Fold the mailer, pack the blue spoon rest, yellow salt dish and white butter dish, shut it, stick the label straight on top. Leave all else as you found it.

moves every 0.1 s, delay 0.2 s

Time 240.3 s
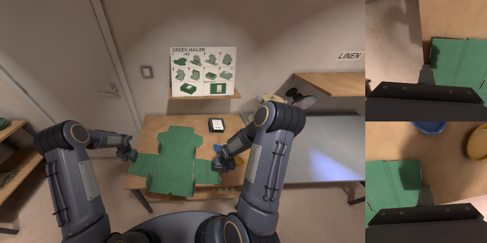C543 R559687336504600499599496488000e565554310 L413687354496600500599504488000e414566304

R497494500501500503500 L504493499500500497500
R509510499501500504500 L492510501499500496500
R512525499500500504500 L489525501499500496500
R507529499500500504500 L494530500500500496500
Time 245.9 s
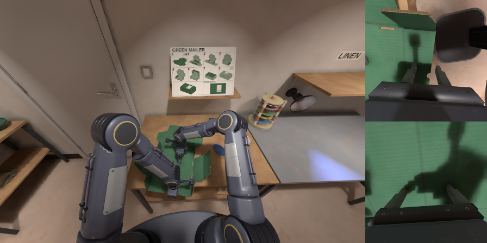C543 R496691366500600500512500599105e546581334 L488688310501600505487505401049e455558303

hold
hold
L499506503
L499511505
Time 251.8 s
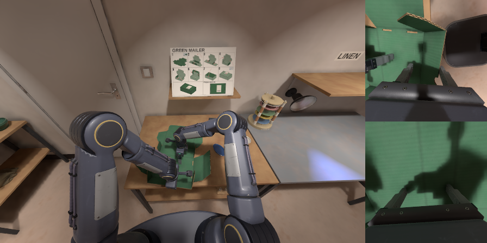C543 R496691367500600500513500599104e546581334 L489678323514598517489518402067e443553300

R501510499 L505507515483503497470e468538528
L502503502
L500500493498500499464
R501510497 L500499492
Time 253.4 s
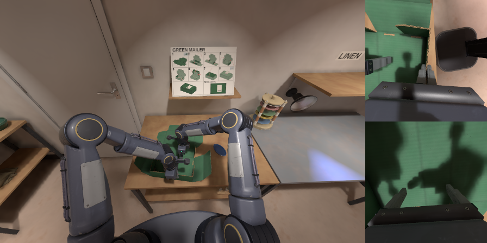C543 R502683368500600500513500599105e551576330 L491678326521598498487501401002e430563306

R539497504
R529499502
R516499501
R506499500
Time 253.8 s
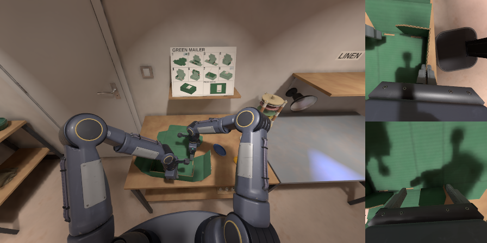C543 R516682369500600500513500599105e560573328 L490678326521598498487501401002e430563306

hold
hold
R500499494
R500497489
R499491485
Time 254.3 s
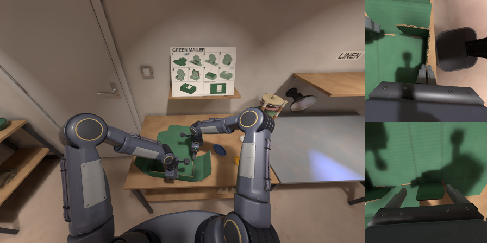C543 R519681369500600500513500599105e563573327 L491678326521598498487501401002e430563306

R498487484
R497485481
R496486479
R496487477e504490491
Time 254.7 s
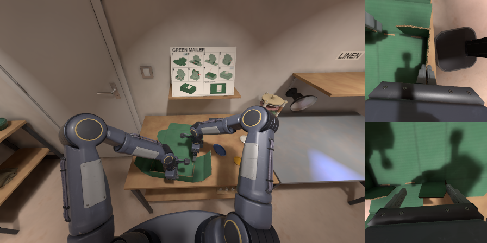C543 R519678365500600501514499599106e563567323 L491678325521598497486500401002e429563307

R496490475
R497494473
R496497472497500500488
R496500471
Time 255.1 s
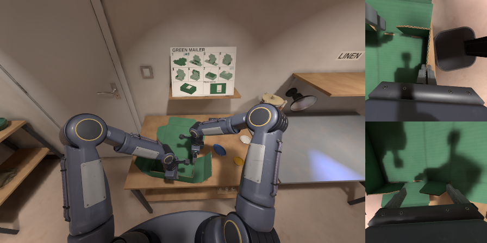C543 R518673359500600502514498599106e564563319 L491678325521598496485499401002e429563307

R495504472497500500482
R495508474
R497511477496500500468
R499513484
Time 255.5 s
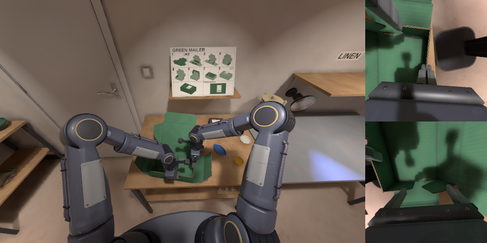C543 R516671349500600503513497599102e563558315 L491678325521598496485499401002e429563307

R500512491496500501490
R501510496
R501509497
hold
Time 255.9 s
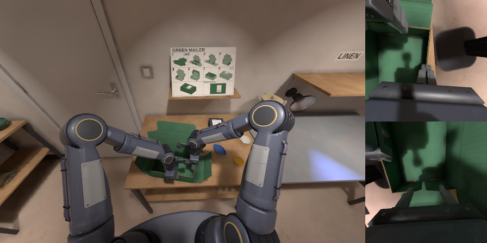C543 R515673344500600502513498599069e563558316 L491678325521598497485500401002e429563308

hold
L500501501500499500513
L500497501500499500514
L499483502500498500500
L496468503499496500519
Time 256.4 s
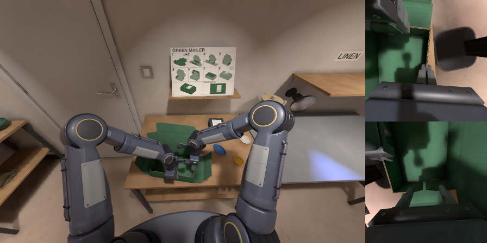C543 R515673343500600501513499599068e562558316 L491678325521598497485500401002e429563308

L484460507497490499500
L471463511494483499506
L461471516492477498500
L457477517491475498507
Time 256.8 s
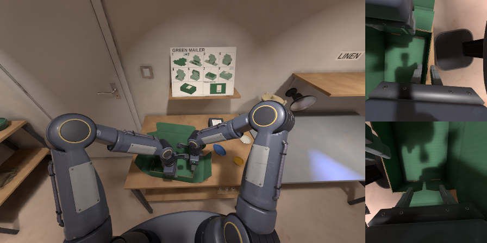C543 R515673343500600501513499599069e562558316 L488668327521598496491498400021e424559302

L454480520491473498500
L456481519491474499506
L455483519490474499500
L453485520490472498507
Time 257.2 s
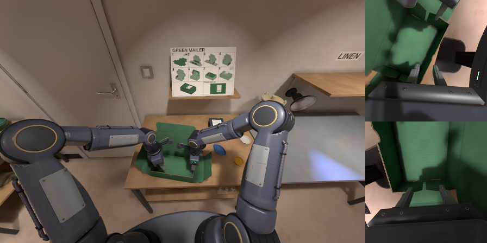C543 R515673343500600501513499599069e563558316 L471657334526596493526486404035e412555292

L452492521490472498500
L453500521490472498507
L454506521490472499500
L454508520490472499507
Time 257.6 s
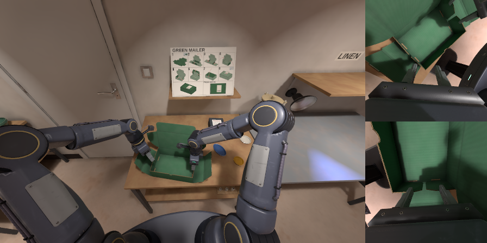C543 R515673343500600501513499599069e563558316 L452651342532594491559473424048e406556287

L453508521490472498500
L453511520490472498504
L463521517492477499500
L474531513494481500500
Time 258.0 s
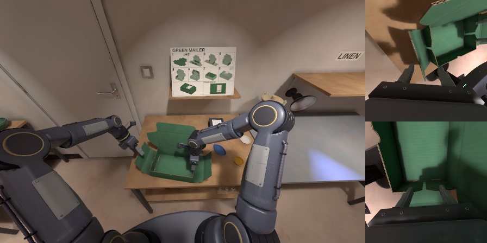C543 R515673343500600501513499599069e563558316 L433654351538592491582462458062e401561289

L490533507497489500500
L500528502
L504517499
L503506499
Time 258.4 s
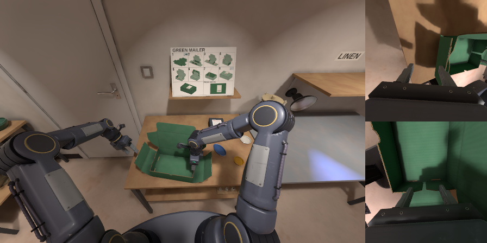C543 R515673343500600501513499599069e563558316 L421667357542591493590458485066e397571296

L502500499500500500500
hold
L502499500
L508496500500500503500
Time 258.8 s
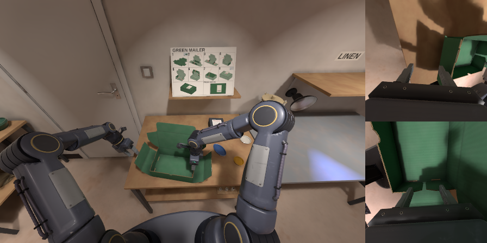C543 R515673343500600501513499599069e563558316 L422670356542591493590458485066e397572296

L515493500501500505500
L522491498
L525492496500500500500e505493498
R501508500499500500500 L531494495500500497500
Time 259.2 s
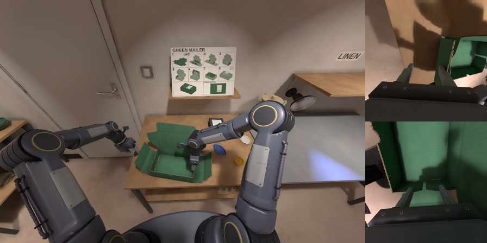C543 R515673343500600501513499599069e563558316 L426668357538592494591462485065e400569297

L535497495500500496500
L539500496501499496500
L542503497503499497500
L542506498505498498500
